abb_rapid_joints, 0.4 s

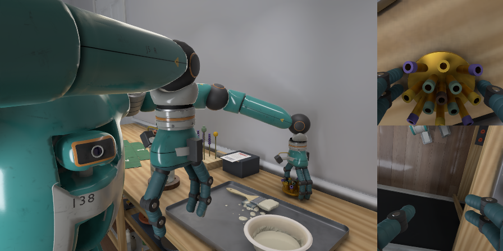R joints 110 50 -76 117 102 -87 17, 372 -54 219, 0 -1 -100, 27 96 -1, 65, tips 0 -42 146, 12 41 147, -12 40 147. L joints 69 75 -72 55 -80 71 118, 511 561 21, 0 -1 -100, -56 83 -1, 97, tips 0 58 146, 12 -56 147, -12 -57 147. Torso joints 457. Base. Camera 557 -390 447, -43 88 -21, 90 43 -3
T_ROB_R: MoveAbsJ [109.7,50.3,-75.6,117.5,102.2,-87.0,16.6], vmax, fine, tool0;
T_ROB_R: g_MoveTo 65.0;
T_ROB_R: Set_thumb [0.0,-41.6,145.5];
T_ROB_R: Set_index [11.5,40.5,146.6];
T_ROB_R: Set_middle [-11.5,40.5,146.6];
T_ROB_L: MoveAbsJ [69.1,74.9,-71.9,54.7,-80.0,70.6,117.7], vmax, fine, tool0;
T_ROB_L: g_MoveTo 96.8;
T_ROB_L: Set_thumb [0.0,57.6,145.6];
T_ROB_L: Set_index [11.5,-56.0,146.9];
T_ROB_L: Set_middle [-11.5,-56.6,146.9];
Set_torso [457.3];
Set_base [0.0,0.0,0.0];

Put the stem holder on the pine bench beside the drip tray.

T_ROB_R: g_MoveTo 65.6;
T_ROB_R: Set_thumb [0.0,-42.5,145.5];
T_ROB_R: Set_index [11.5,40.9,146.6];
T_ROB_R: Set_middle [-11.5,40.6,146.6];
T_ROB_L: MoveAbsJ [69.0,74.9,-72.0,54.8,-80.1,70.6,117.7], vmax, fine, tool0;
T_ROB_L: g_MoveTo 90.0;
T_ROB_L: Set_thumb [0.0,51.6,145.6];
T_ROB_L: Set_index [11.5,-52.0,146.9];
T_ROB_L: Set_middle [-11.5,-52.6,147.0];
Set_base [0.0,-0.1,0.0];
